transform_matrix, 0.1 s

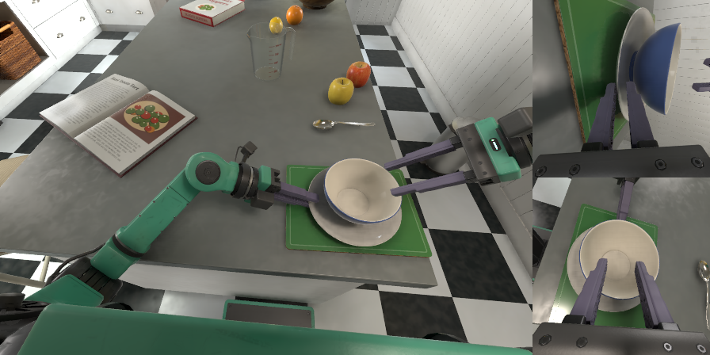R 358 -205 133, 9 67 -74, 98 9 20, 37. L 360 -71 30, 7 -88 -47, 7 -46 88, 13. Camera 123 5 451, 56 5 -82, 8 -100 0
right matrix: -0.200 0.976 0.087 0.358 0.739 0.092 0.667 -0.205 0.643 0.198 -0.740 0.133; gripper: 0.037
left matrix: 0.995 0.070 0.070 0.360 0.094 -0.464 -0.881 -0.071 -0.030 0.883 -0.468 0.030; gripper: 0.013

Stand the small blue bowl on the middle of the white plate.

right matrix: -0.185 0.975 0.123 0.403 0.750 0.059 0.659 -0.205 0.635 0.214 -0.742 0.138
left matrix: 0.995 0.070 0.068 0.360 0.093 -0.464 -0.881 -0.071 -0.030 0.883 -0.468 0.030
